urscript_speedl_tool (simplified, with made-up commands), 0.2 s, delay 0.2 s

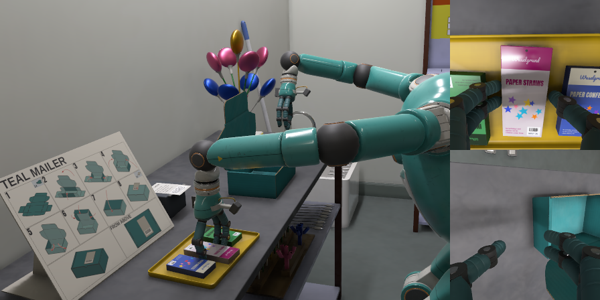R 191 441 1813, -14 91 -39, -33 -41 -85, 49, tips 0 -34 146, 12 32 147, -12 33 147. L -66 573 1132, 0 100 0, -49 0 -87, 60, tips 0 39 145, 12 -38 146, -12 -38 146. Base. Camera 593, -2 28 96, 100 6 0

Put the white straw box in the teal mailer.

right: speedl(in_tool([0.000, 0.000, 0.000, 0.00, 0.00, 0.00]), a=5)
right: rq_move(155)
right: set_thumb([0.000, 0.000, 0.000])
right: set_index([0.000, 0.000, 0.000])
right: set_middle([0.000, 0.000, 0.000])
left: speedl(in_tool([0.000, 0.000, -0.005, 0.00, 0.00, 0.00]), a=5)
left: rq_move(174)
left: set_thumb([0.000, 0.000, 0.000])
left: set_index([0.000, 0.005, 0.000])
left: set_middle([0.000, 0.005, 0.000])
set_base([0.000, 0.000, 0.00])
